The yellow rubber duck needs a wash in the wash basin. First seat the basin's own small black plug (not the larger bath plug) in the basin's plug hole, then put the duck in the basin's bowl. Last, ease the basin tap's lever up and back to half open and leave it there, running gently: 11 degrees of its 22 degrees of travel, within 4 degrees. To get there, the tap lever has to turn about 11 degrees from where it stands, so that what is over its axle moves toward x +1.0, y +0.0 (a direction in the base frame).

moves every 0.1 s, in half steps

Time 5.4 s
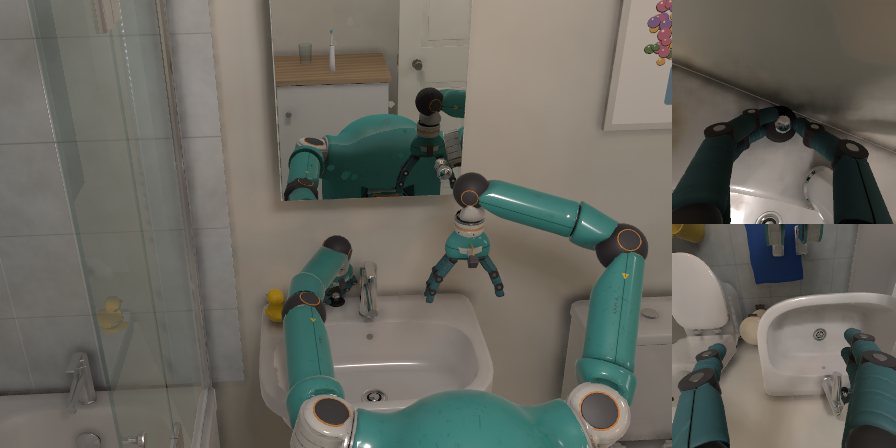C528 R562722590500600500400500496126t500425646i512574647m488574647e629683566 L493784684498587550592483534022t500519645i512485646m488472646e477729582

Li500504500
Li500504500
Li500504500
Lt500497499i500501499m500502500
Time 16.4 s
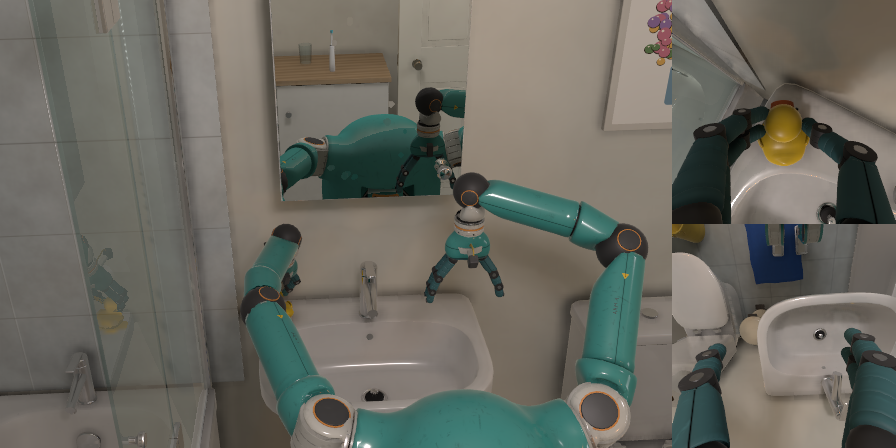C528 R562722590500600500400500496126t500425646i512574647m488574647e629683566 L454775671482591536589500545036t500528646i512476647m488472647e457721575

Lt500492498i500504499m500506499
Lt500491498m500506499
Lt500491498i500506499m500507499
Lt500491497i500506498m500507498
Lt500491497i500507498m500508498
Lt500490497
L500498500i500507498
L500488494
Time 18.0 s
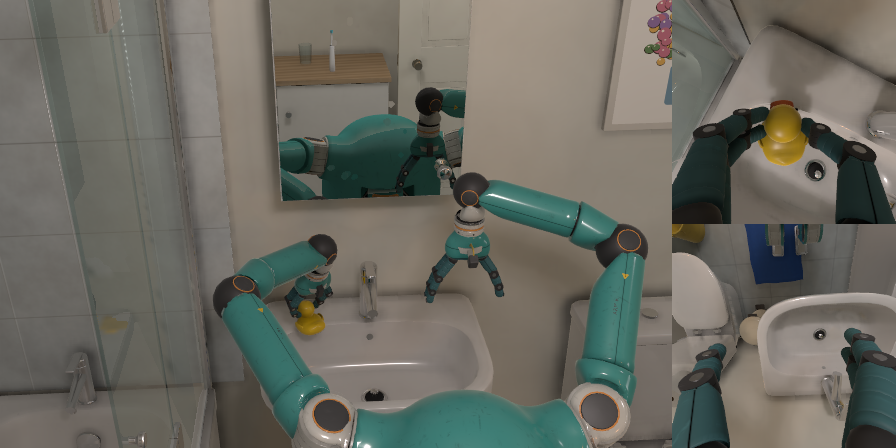C528 R562722590500600500400500496126t500425646i512574647m488574647e629683566 L477772648481591537589500545033t500525645i512476646m488474646e446708565

L563568444
L557580450
L553586454
L551588455499500498500e517524520
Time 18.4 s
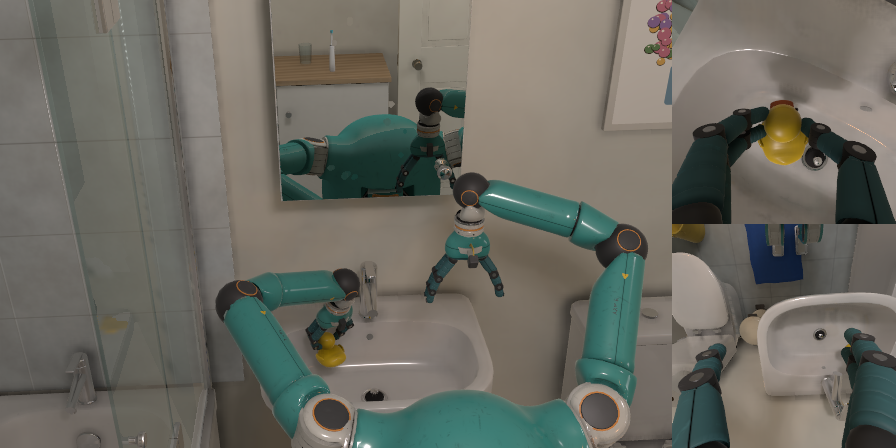C528 R562722590500600500400500496126t500425646i512574647m488574647e629683566 L489789637481591537589500545033t500525645i512476646m488474647e447711567

L550588456e521524521
L538580467
L523572477
L512552489
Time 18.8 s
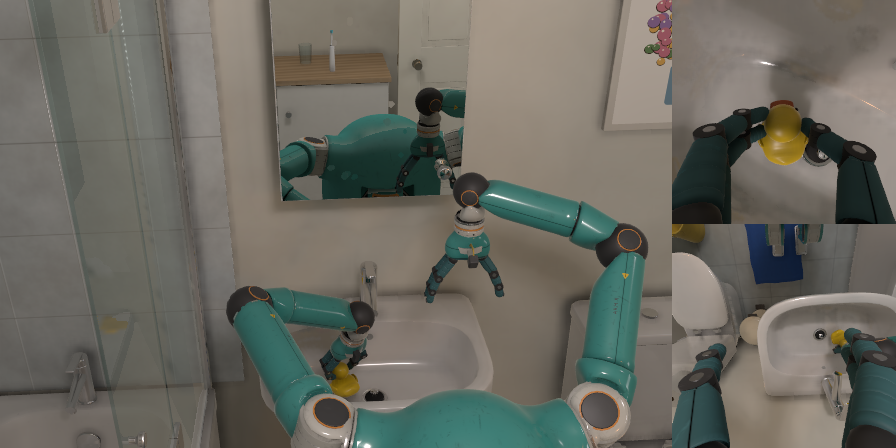C528 R562722590500600500400500496126t500425646i512574647m488574647e629683566 L495804631481591537589500545033t500525645i512476646m488474647e451718572

L503534497
L500522500
L500516500
hold
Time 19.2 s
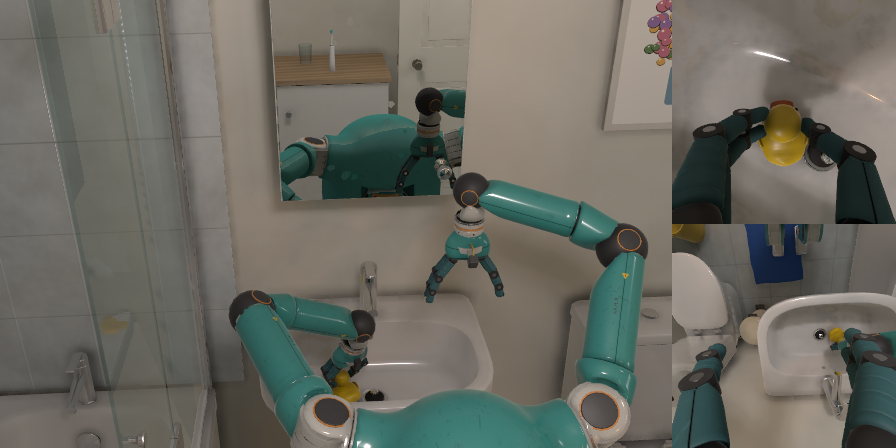C528 R562722590500600500400500496126t500425646i512574647m488574647e629683566 L496810630482591537589500545033t500525645i512476646m488474647e452721573

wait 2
Lt500494498i500505499m500505499
Lt500499500i500501500m500501500
L500498500t500502500i500498500m500498500
Lt500503500i500497500m500497500
L498498501t500503500i500496500m500496500
L498496501t500508500i500492500m500492500
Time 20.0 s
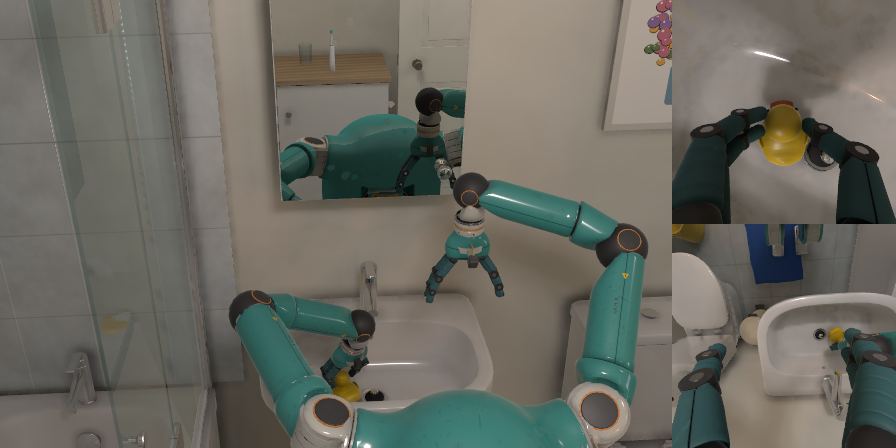C528 R562722591500600500400500496126t500425646i512574647m488574647e629683566 L496810630482591536589500545039t500529645i512473647m488471647e452721573

L500488500t500509500i500490500
L502474499
L502454499500500497500
L502436496502500493500
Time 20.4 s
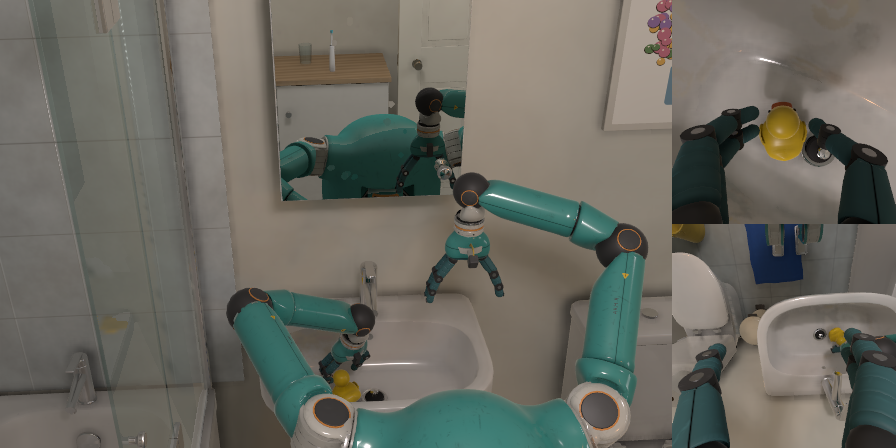C528 R562722591500600500400500496126t500425646i512574647m488574647e629683566 L496804630482591537589499545055t500537645i512464646m488464647e450718572

L506422492507500486500e467458468
L508416488511500477500e455460457
L511416485512502471500e445470450
L512418487513502470500e447476448
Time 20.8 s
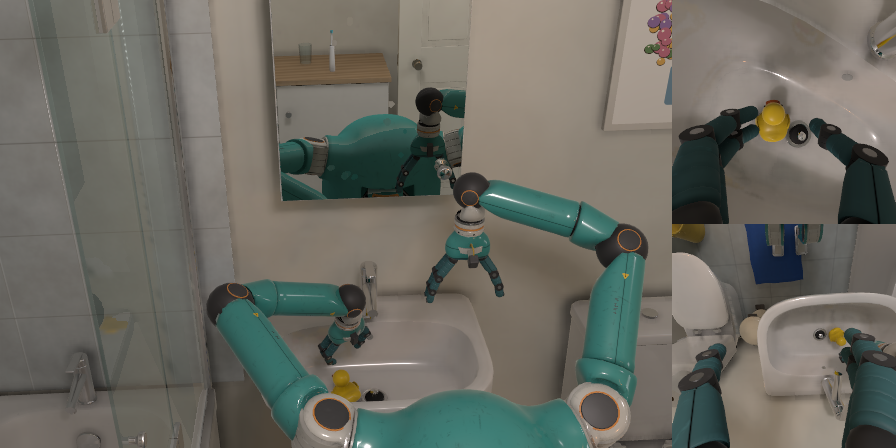C528 R562722590500600500400500496126t500425646i512574647m488574647e629683566 L498787628497590543588482544056t500537645i512464646m488464647e441711563

L515422490515500468500e455480452
L517424495513500467500
L521428503513502467500
L525432510515502468500
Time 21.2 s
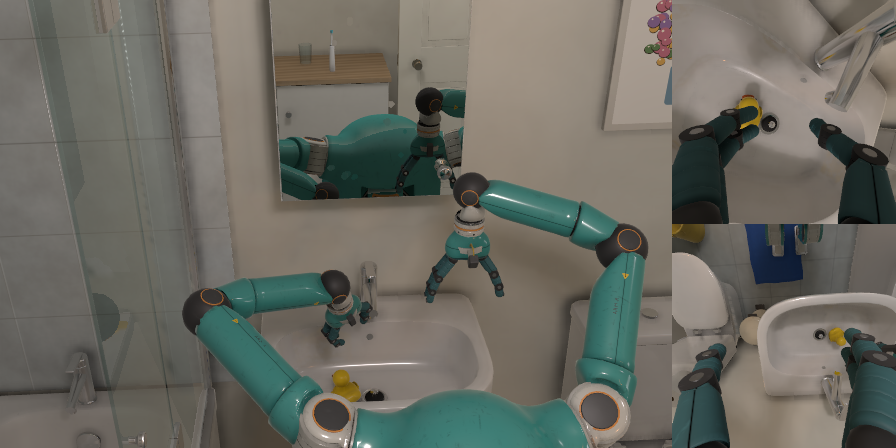C528 R562722590500600500400500496126t500425646i512574647m488574647e629683566 L502770627518583552581457541056t500537645i512464646m488464647e433708554

L528438520515500468500
L532442528515500468500
L537446536515502468500
L540448542515502468500
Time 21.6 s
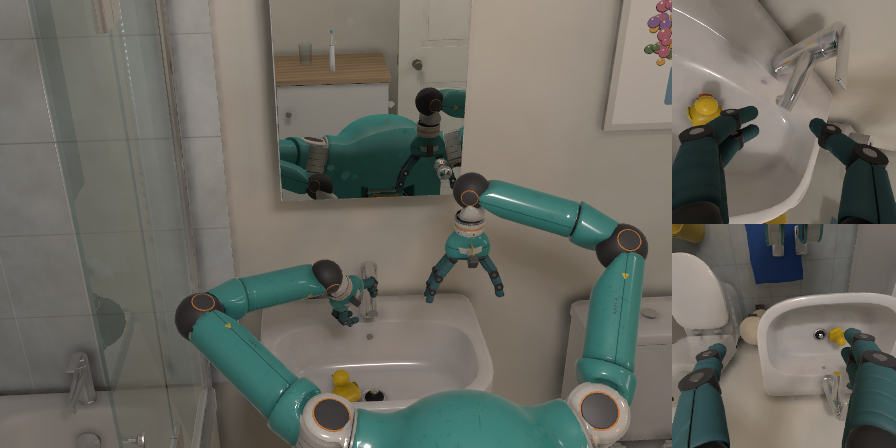C528 R562722590500600500400500496126t500425646i512574647m488574647e629683566 L510757633536571561568436534056t500537645i512464646m488464647e430708552

L538454544512500471500e512500514
L533462538512500474500
L525472526510500481500
L513484515506500489500
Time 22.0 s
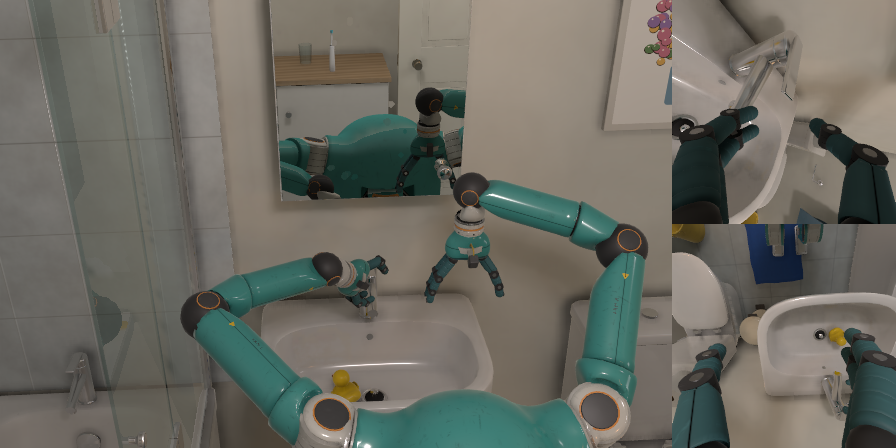C528 R562722590500600500400500496126t500425646i512574647m488574647e629683566 L517748641548558566555422529056t500537645i512464646m488464647e432709554

L507490508
hold
hold
hold
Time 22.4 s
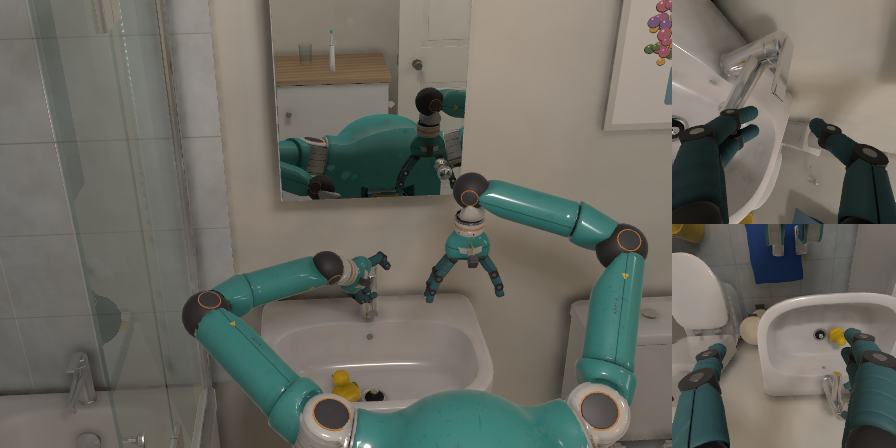C528 R562722590500600500400500496126t500425646i512574647m488574647e629683566 L518747642549556566553420528056t500537645i512464646m488464647e433709555

L502502511
L504502523
L509502535
L512500540
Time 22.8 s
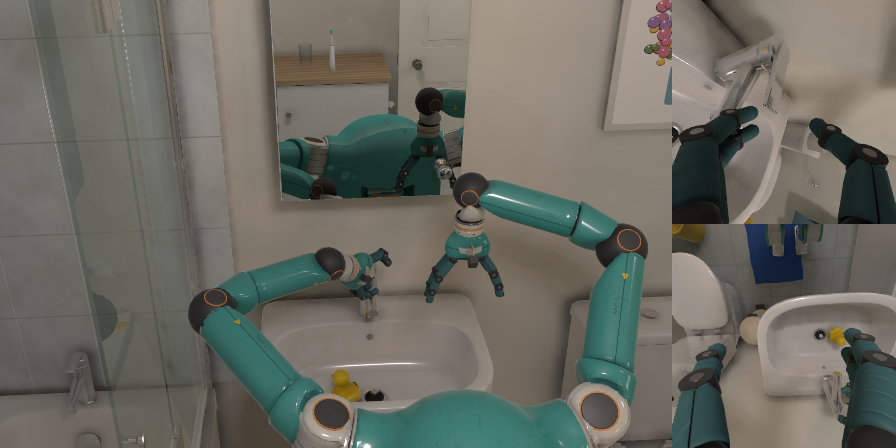C528 R562722590500600500400500496126t500425646i512574647m488574647e629683566 L519747646549556566553420528056t500537645i512464646m488464647e435710558

L510494536
L506486524
L502484511
L500484506
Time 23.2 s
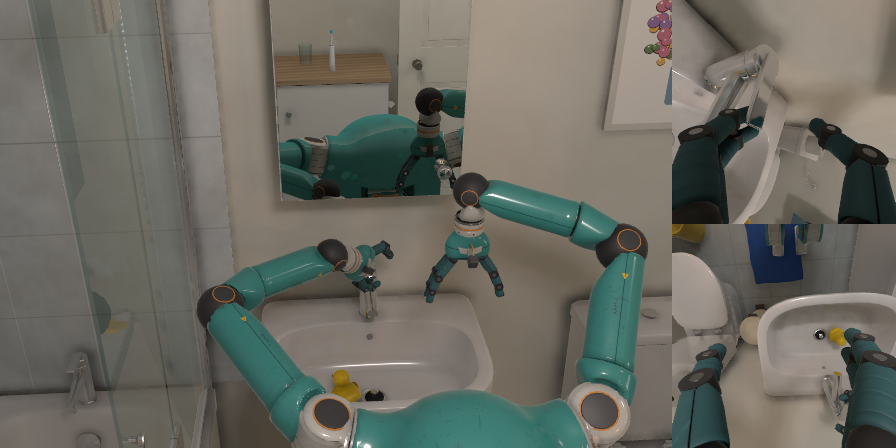C528 R562722590500600500400500496126t500425646i512574647m488574647e629683566 L521745652549556566554420528057t500537645i512462647m488464647e439710561

L500484506
L500484506i500502500
L500488503
L500492503i500503500
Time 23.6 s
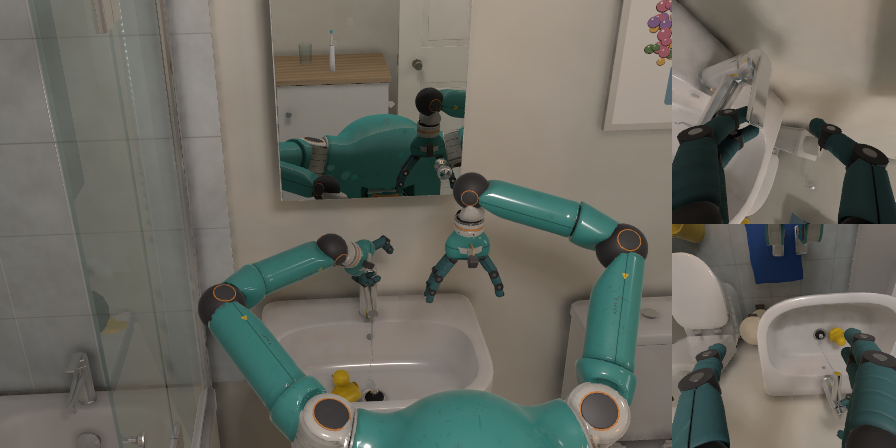C528 R562722591500600500400500496126t500425646i512574647m488574647e629683566 L521742653549556566553420528057t500537645i512461647m488464647e439709561

hold
Li500504500
hold
hold
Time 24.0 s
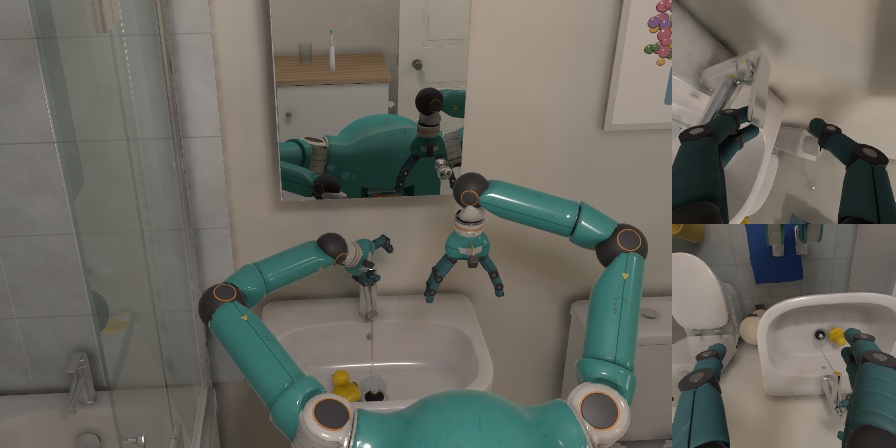C528 R562722591500600500400500496126t500425646i512574647m488574647e629683566 L521742653549556566553420528057t500537645i512462647m488464647e440709561

Li500504499
hold
Li500504499
hold
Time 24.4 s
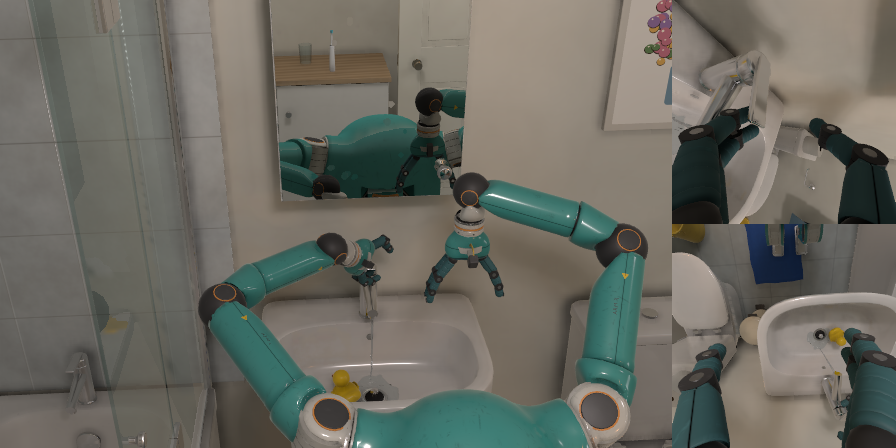C528 R562722591500600500400500496126t500425646i512574647m488574647e629683566 L521742653549556566553420528056t500537645i512463646m488464647e440709561

hold
hold
hold
hold
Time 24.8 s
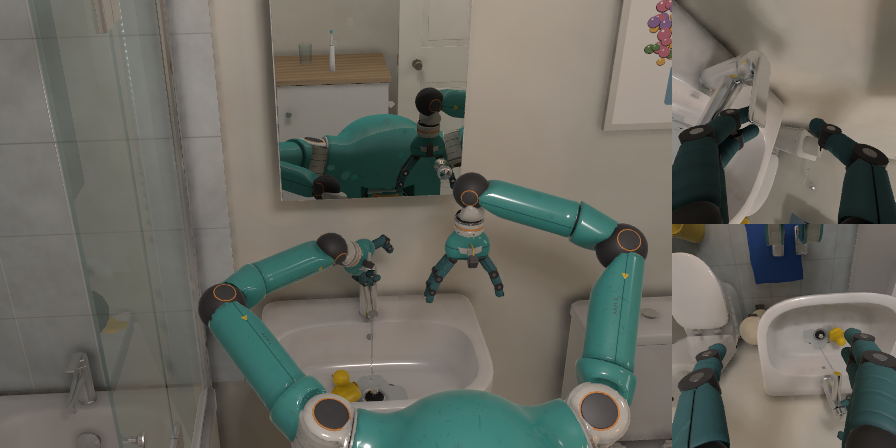C528 R562722591500600500400500496126t500425646i512574647m488574647e629683566 L521742653549556566553420528056t500537645i512464646m488464647e440709561

L498500491
L495502483
L492504467e480490477
L490506453i500499500
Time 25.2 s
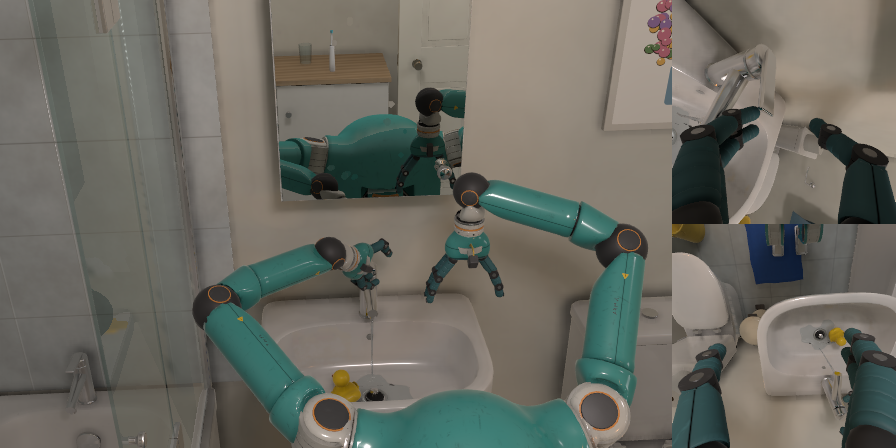C528 R562722591500600500400500496126t500425646i512574647m488574647e629683566 L519742648549556567553420527055t500537645i512466646m488464647e437709559

L500504439
L513504433i500498501
L532500443499502498500
L544500456
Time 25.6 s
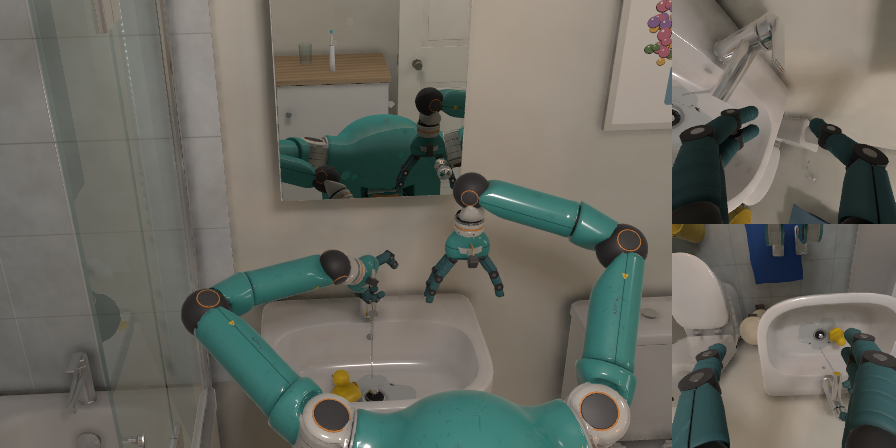C528 R562722590500600500400500496126t500425646i512574647m488574647e629683566 L524743635550556566553420527056t500537645i512464647m488464647e433707554

L540500470
L525500483
L512500492
hold
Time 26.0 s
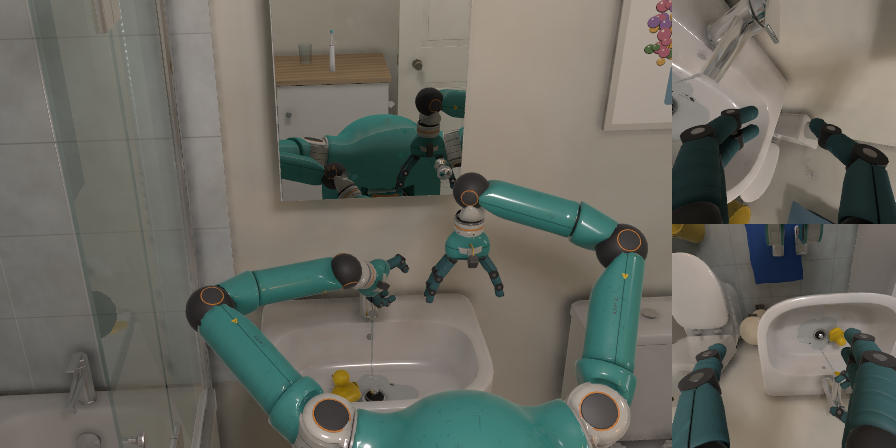C528 R562722590500600500400500496126t500425646i512574647m488574647e629683566 L528743632550556566553420527056t500537645i512464647m488464647e435707556

hold
hold
hold
hold
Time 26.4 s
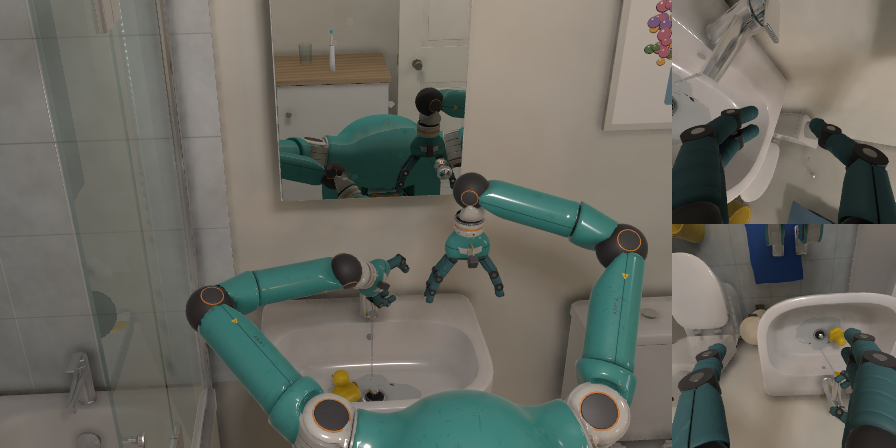C528 R562722590500600500400500496126t500425646i512574647m488574647e629683566 L528743632550556566553420527056t500537645i512464647m488464647e435707556

hold
hold
hold
hold
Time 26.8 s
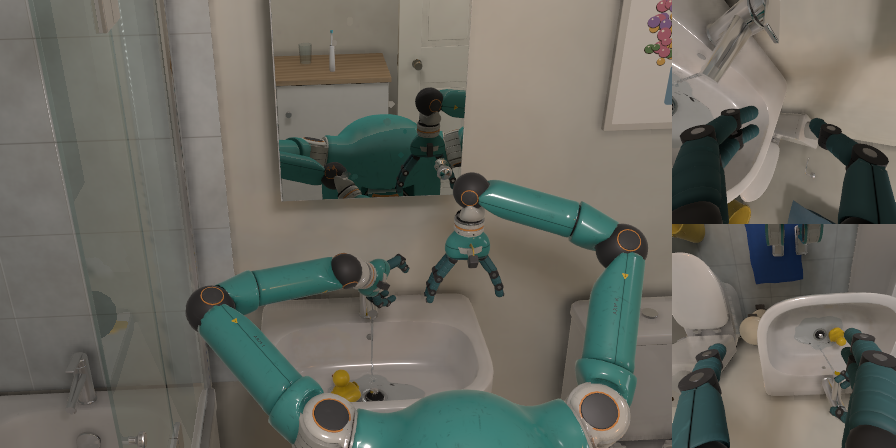C528 R562722590500600500400500496126t500425646i512574647m488574647e629683566 L528743632550556566553420527056t500537645i512464647m488464647e435707556

hold
hold
hold
hold
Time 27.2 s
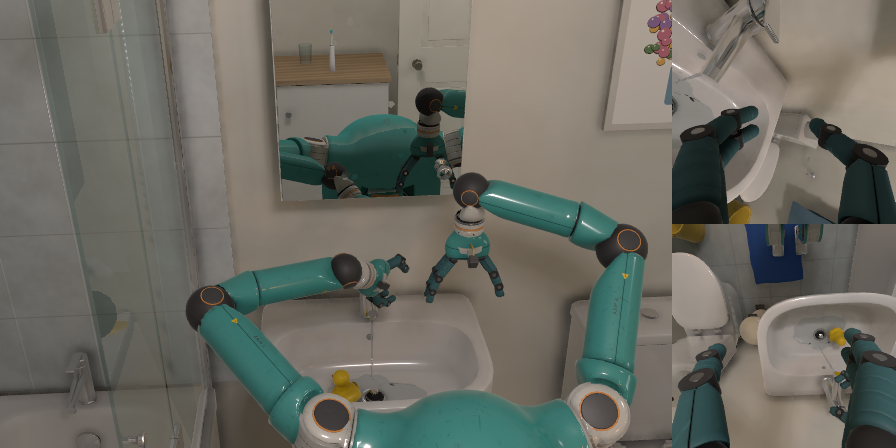C528 R562722590500600500400500496126t500425646i512574647m488574647e629683566 L528743632550556566553420527056t500537645i512464647m488464647e435707556

hold
hold
hold
hold
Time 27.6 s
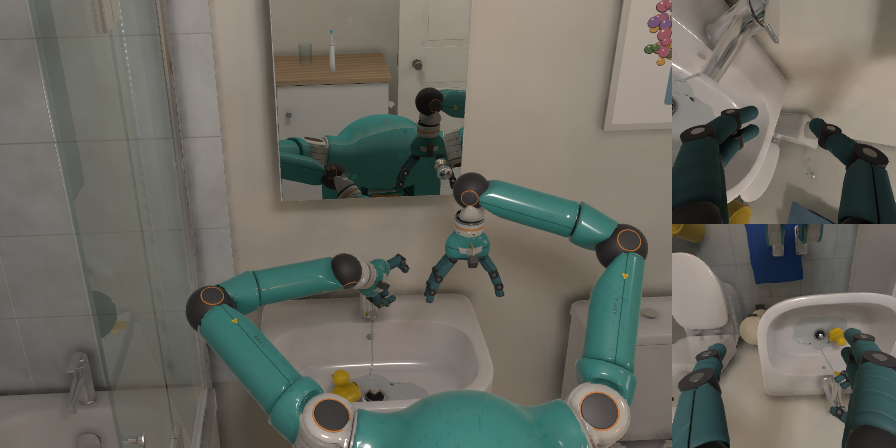C528 R562722590500600500400500496126t500425646i512574647m488574647e629683566 L528743632550556566553420527056t500537645i512464647m488464647e435707556

hold
hold
hold
hold
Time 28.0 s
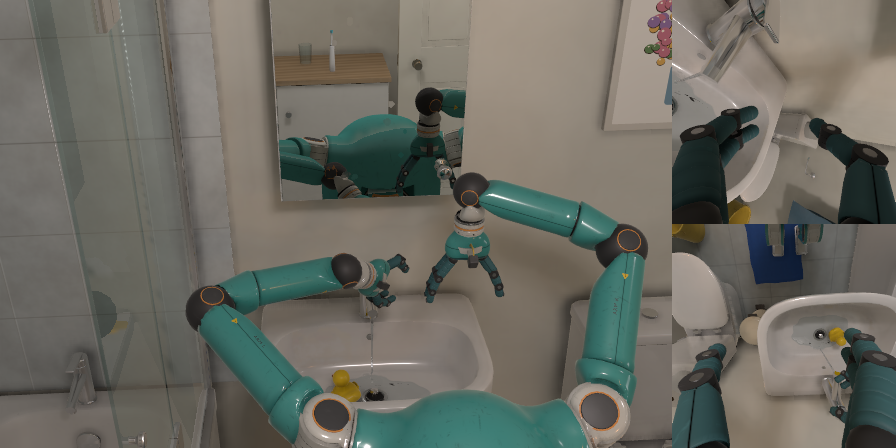C528 R562722590500600500400500496126t500425646i512574647m488574647e629683566 L528743632550556566553420527056t500537645i512464647m488464647e435707556

hold
hold
hold
hold
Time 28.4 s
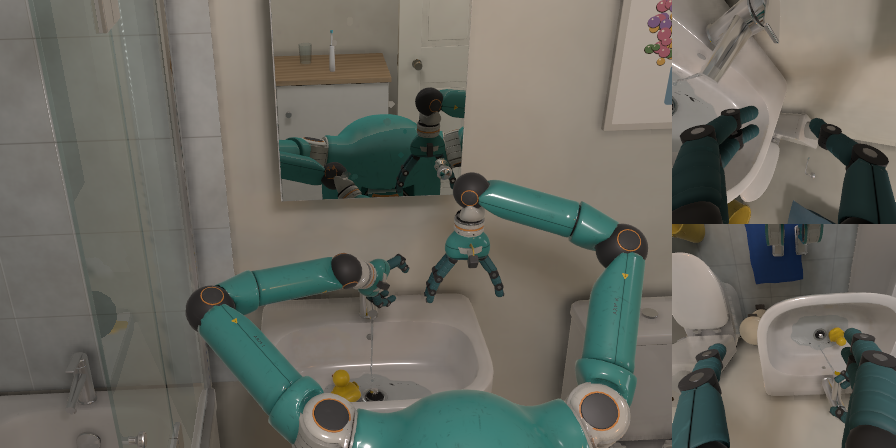C528 R562722590500600500400500496126t500425646i512574647m488574647e629683566 L528743632550556566553420527056t500537645i512464647m488464647e435707556

hold
hold
hold
hold
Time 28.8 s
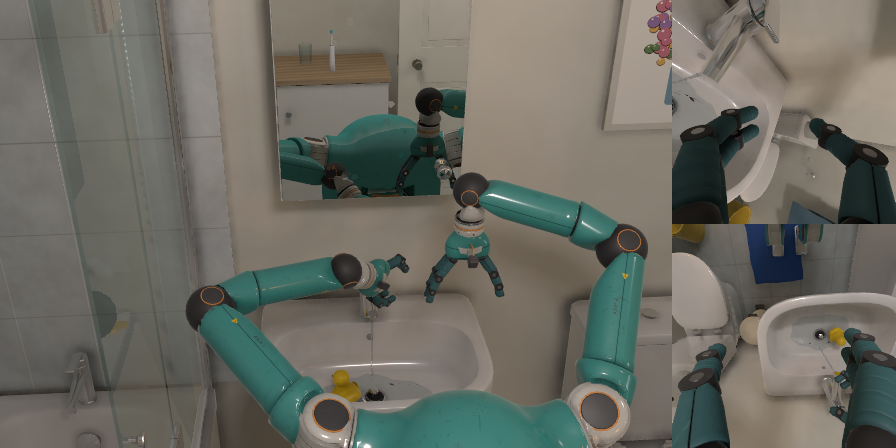C528 R562722590500600500400500496126t500425646i512574647m488574647e629683566 L528743632550556566553420527056t500537645i512464647m488464647e435707556

done
